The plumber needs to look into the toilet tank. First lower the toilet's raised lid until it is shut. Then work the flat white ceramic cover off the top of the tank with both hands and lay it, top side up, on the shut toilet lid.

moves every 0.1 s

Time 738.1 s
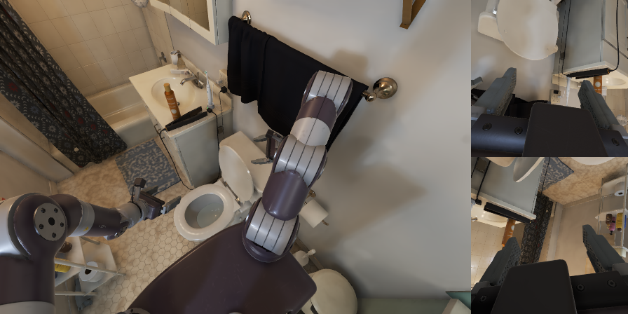C554 R522668375429564530488531406094e553567337 L438668323530568567409498542094e430564260

R500501499 L500501499
R497496497501498499500 L498501500500501501500
R493490495501494498497 L496501501500503502500
R489483492502490496500 L493501502500504502500
R486478489503487494500 L491501503500506503500
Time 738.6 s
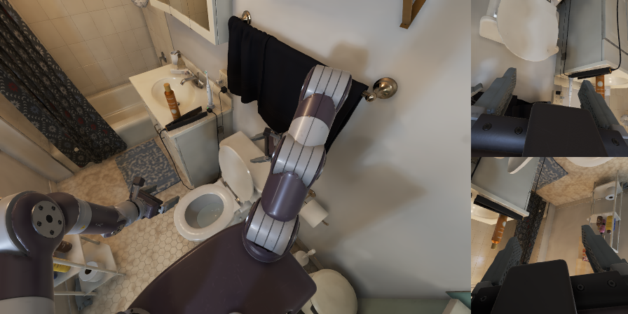C554 R519663373430567524500534406091e550563335 L436668323532568566412496547094e428565261

R486474489505485493500 L489501503500507505500
R487474489505484492496 L488502503500508505500
R489475489506484491500 L489501503500508505500
R491477491506485491500 L489501503500508506500
R492478492506485491500 L489501503500509507500
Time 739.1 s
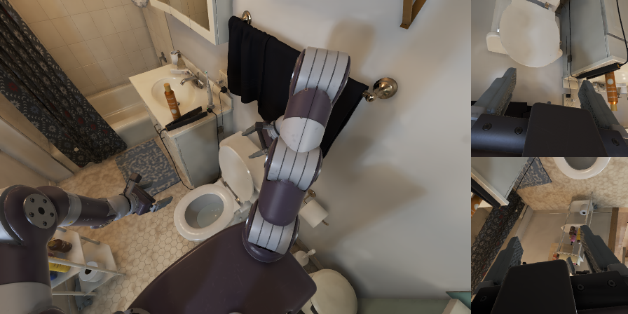C554 R514651368435575514528541413087e539549325 L431668325534571561420488558094e424565263

R494479493507485491495 L488502503500509507500
R495480494508485491500 L487502503500509506500
R496481496508485491500 L488501503500509507500
R498481498507486490500 L488501503500509508500
R499481499508486490496 L487502503500509508500
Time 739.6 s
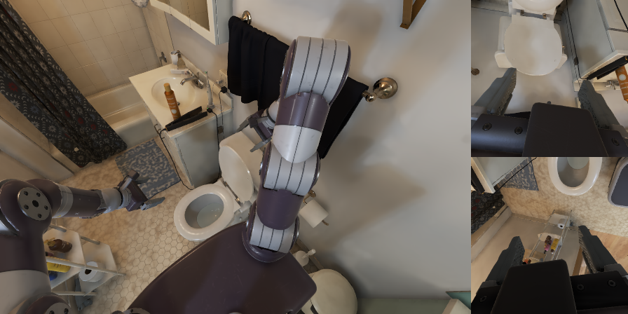C554 R511639366448585509560544433078e531541315 L424668328535576554435478573094e421565266

R499482499509487491500 L486503502499509508500
R500482500509487491497 L486502503499510508500
R501482501509487490500 L486502503499510509500
R501481503509487490500 L485502504499510510500
R501481504509487490500 L484502504499510510500
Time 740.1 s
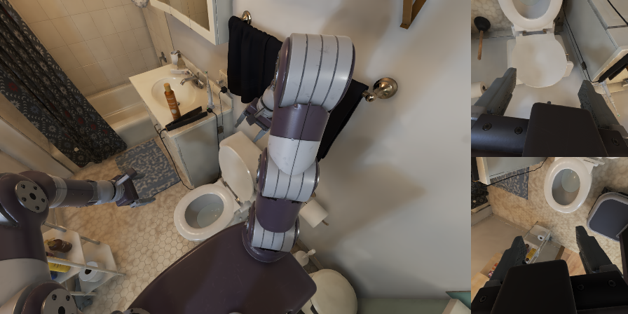C554 R511628367461591513581540458075e526536305 L416669330531583547454470584094e418565268

R502482504509487490495 L484503504499510510500
R502482504509487490500 L483503504499510510500
R502481505509487491497 L482502505499510511500
R502481506509487491500 L482502506499510512500
R503481507510488490500 L481502507498510512500
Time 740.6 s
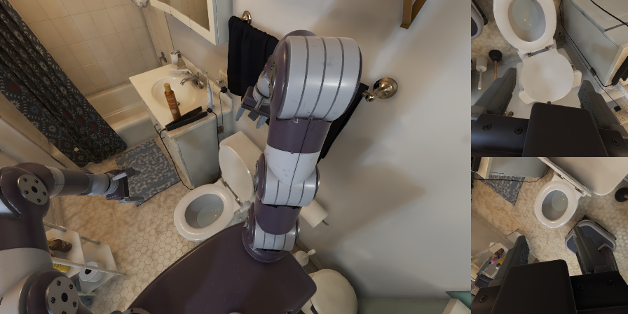C554 R513618370474594521595529486067e524533297 L407670333523589540478465591094e416566271

R503480507510488490500 L480501507498511512500
R502479506510487490495 L479501507499511513500
R502479506509487490500 L479501508499510513500
R502479507509488491497 L479501508498510513500
R502479508509488491500 L478501509498510514500
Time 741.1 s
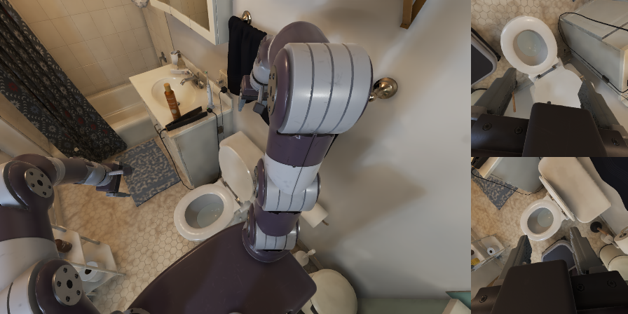C554 R514606374485593534599511513059e522532290 L395671337509594533506466594094e414568275

R502479508509487490497 L478501509499510514500
R503478507510487490500 L478500510499510514500
R503477507510487490497 L476500510498511514500
R502477507509488490500 L477499509498510514500
R502478508508488491500 L478499509498509513500
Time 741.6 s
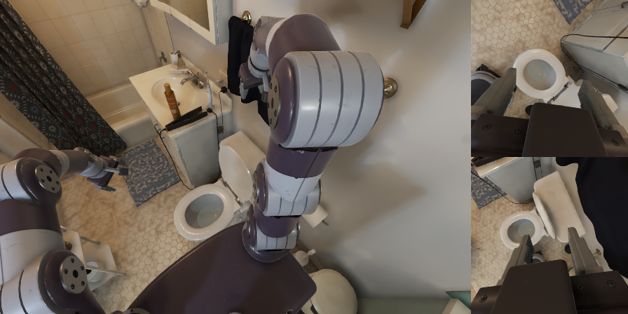C554 R515595378492589545594491534053e522531284 L383670342493595531530473591094e413571279

R502482506507490492500 L483500507499507511500
R502487504505493494500 L487500504499505508500
R501492502503496497500 L492500502499503505500
R501497501 L496501500500501503500
L500501499
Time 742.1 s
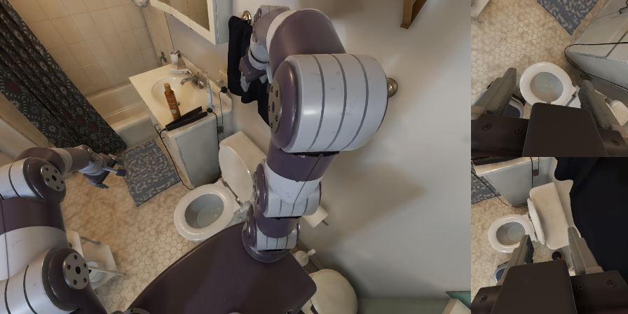C554 R516588381494586551588480544053e522531283 L377670345483594530541479589094e413573281

hold
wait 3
R500501498 L500502499
hold
R500501498
hold
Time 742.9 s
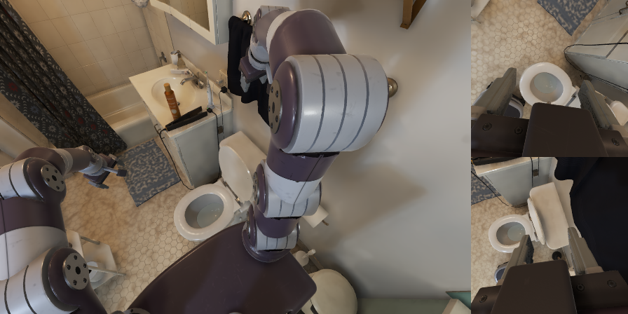C554 R516588380494586551588480544053e522531282 L377670345483594530541479589094e413573281

hold
L501501499
R501503499 L501503499
R501506499e500505500 L500505499e500504500
R500509499e500510499 L500509499e500508499
R500512499e500513499 L500512499e500512499
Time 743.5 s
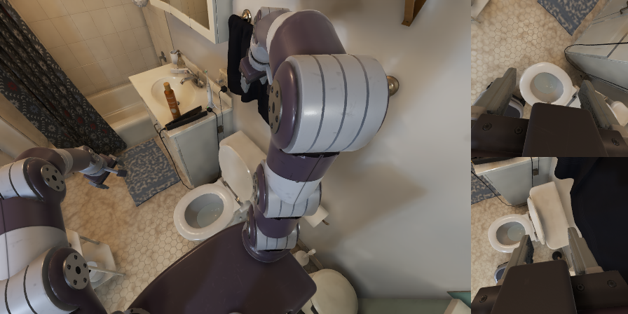C554 R516589380494586551588480544053e522532282 L377671345483594530541479589094e413573281

R500515499e500515500 L500515499e500514500
R500518499e500518500 L500518499e500517500
R500521499e500520500 L500521499e500521500
R500524499e500521500 L500524500e500523500
R501526499e500521500 L500526500e499523501
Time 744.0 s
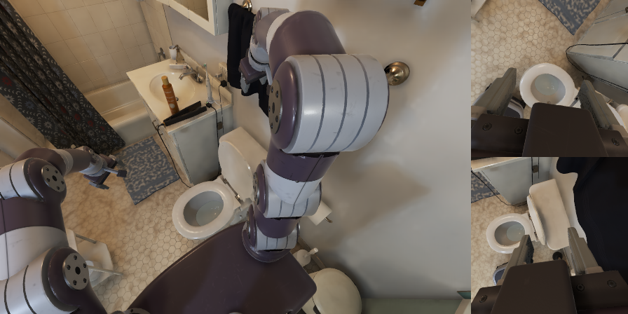C554 R516589380494586551588480544053e522531282 L377671345483594530541479589094e413573281

R501525499e500521500 L501525499e500522501
R500523499e500521500 L501523499e500521500
R500521499e500521500 L500521499e500521500
R500521499e500521500 L500521499e500521500
R500521500e500521500 L500521500e500520500
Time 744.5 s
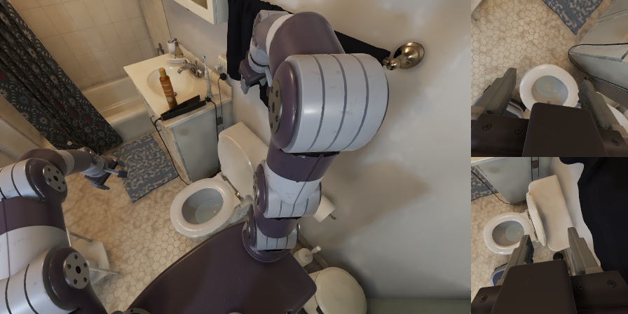C554 R516590380494586551588480544053e522531283 L377672344483594530541479589094e413574281

R500522499e500521500 L500521500e500521500
R501522499e500521499 L500522499e500521500
R501521499e500521499 L500521499e500520500
R500522499e500521500 L501522499e500521500
R500521499e500520500 L500521500e500520500
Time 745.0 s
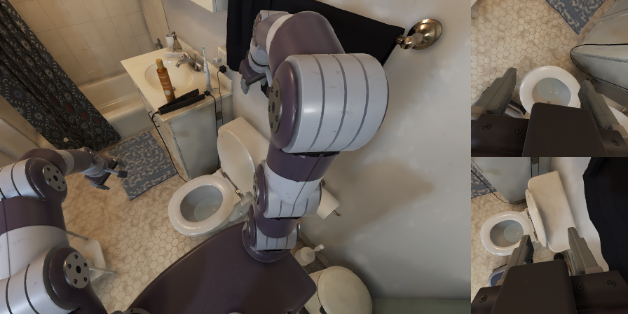C554 R516590380494586551588480544053e522531283 L377672345483594530541479589094e413574281

R500521499e500520499 L500521500e500520500
R500520499e500520499 L500520499e500520499
R500520499e500520500 L501520499e500519499
R501520499e500520500 L500520499e500519500
R501520500e500520500 L500520499e500520500
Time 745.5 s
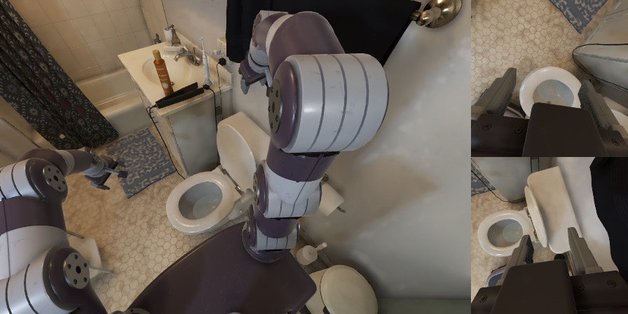C554 R516590380494586551588480544053e522531283 L377672345483594530541479589094e413574281

R500520500e500520500 L500520500e500520500
R500520499e500520499 L500520500e500519500
R500522499e500521499 L501523499e500521500
R500522499e500521499 L500522499e500521500
R500521499e500521499 L500521500e500520500
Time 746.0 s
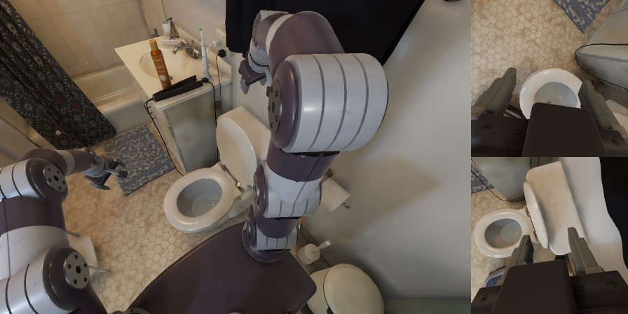C554 R516590380494586551588480544053e522532283 L377672344483594530541479589094e413575281

R501522499e500521499 L500522499e500521500
R501522499e500521500 L501522499e500521500
R500522499e500520500 L500521500e500520500
R500520499e500520500 L500520500e500520500
R500521500e500521500 L500521499e500520500
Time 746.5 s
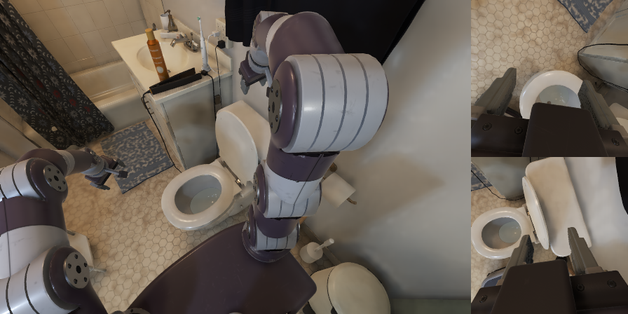C554 R516590380494586551588480544053e522531283 L377672345483594530541479589094e413574281

R500521500e500521500 L500521499e500520500
R500522499e500521499 L500522499e500521500
R500521499e500521499 L500521500e500521500
R501522499e500521499 L500522500e500521500
R501522499e500521500 L500522500e500521500
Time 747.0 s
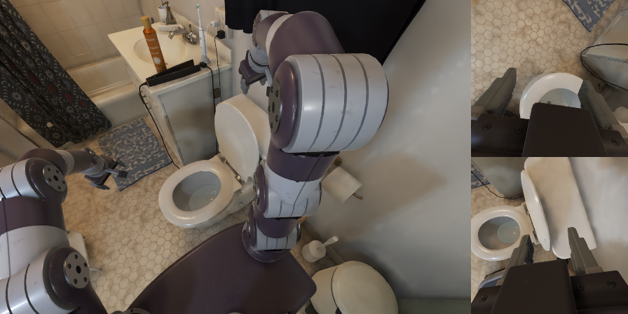C554 R516590380494586551588480544053e522532283 L377672345483594530541479589094e413575281

R500521499e500521499 L500521499e500521500
R500521499e500521500 L500521499e500520499
R500521500e500521500 L501521499e500520500
R500521500e500521500 L501521500e500520500
R500520499e500521499 L500520500e500520500
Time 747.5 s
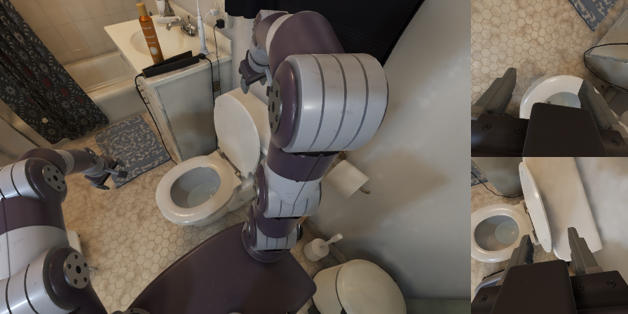C554 R516590380494586551588480544053e522531283 L377672345483594530541479589094e413573281

R500519499e500521499 L500519500e500519499
R500516499e500521499 L500516499e501518498
R501513499e500516499 L500512500e501514498
R501509499e500510499 L500509499e500509500
R500506500e500505500 L500506500
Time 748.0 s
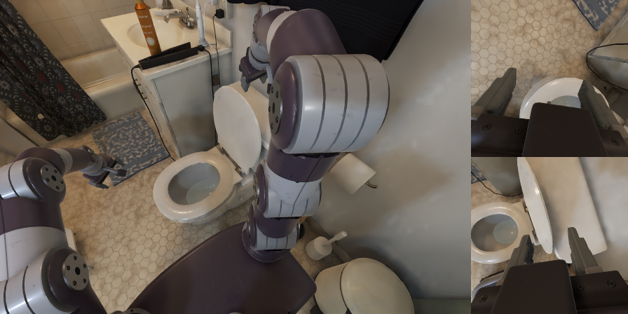C554 R516588380494586551588480544053e522531282 L377670345483594530541479589094e413572281

R500504500
hold
hold
R500501499
R500503499 L500504499
R500510499e500509499 L500510499e500509500
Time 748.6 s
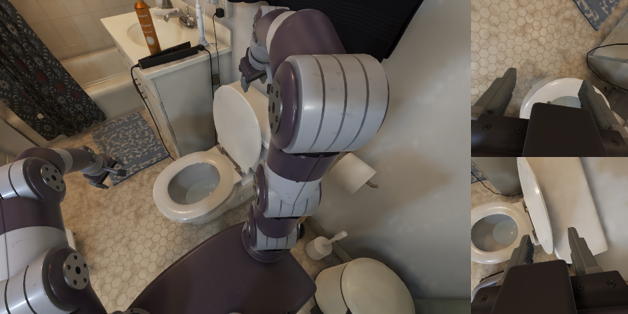C554 R516588380494586551588480544053e522531283 L377670345483594530541479589094e413573281

R500518499e500518499 L500518499e500518500
R500525500e500522500 L501525499e500523500
R500526500e500521500 L500526500e499524501
R500526499e500521500 L500526500e499523501
R500523499e500521499 L500524500e500522501
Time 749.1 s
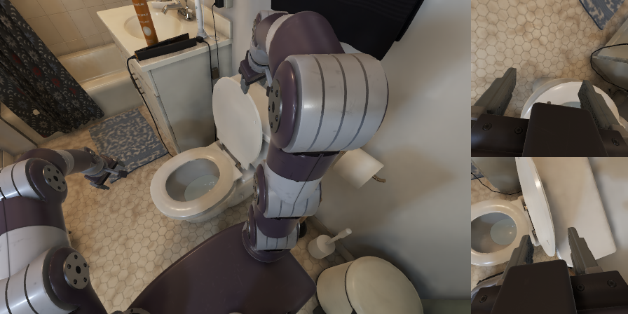C554 R516590380494586551588480544053e522531283 L377672345483594530541479589094e413574281

R501521499e500521499 L500521500e500520500
R501517500e500521499 L500517500e501518499
R500511500e500517499 L500511499e501513498
hold
hold
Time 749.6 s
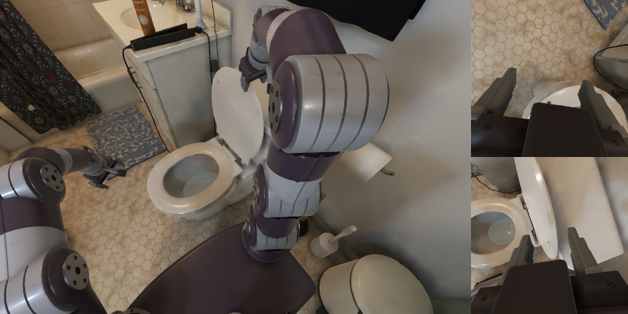C554 R516588380494586551588480544053e522531283 L377670345483594530541479589094e413572281

hold
hold
hold
R502510506500500500497
R503519512
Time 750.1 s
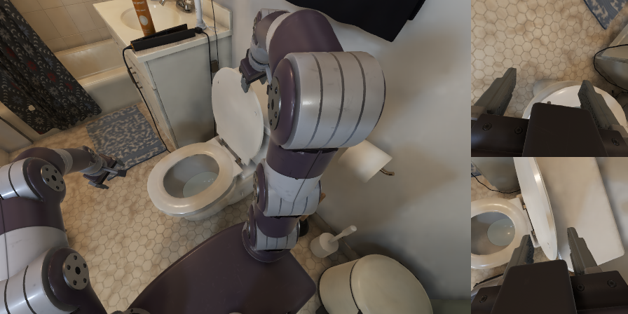C554 R516591382494586551588480544050e522531284 L377670345483594530541479589094e413573281

R502525516
R501525516
R500523513501500499500
R497519509501500499496
R492513502502500498500
